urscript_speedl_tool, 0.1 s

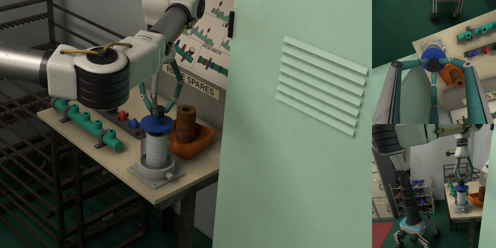R -38 757 1360, 0 100 0, 13 0 99, 30, tips 0 -21 199, 18 10 199, -19 10 199. Base. Camera 951, 2 50 86, 100 -5 0

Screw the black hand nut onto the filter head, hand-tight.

speedl(in_tool([0.000, 0.000, 0.000, 0.00, 0.00, 0.00]), a=5)
rq_move(233)
set_thumb([0.000, -0.129, 0.053])
set_index([0.122, 0.090, 0.080])
set_middle([-0.131, 0.106, 0.080])
set_base([0.000, 0.000, 0.00])
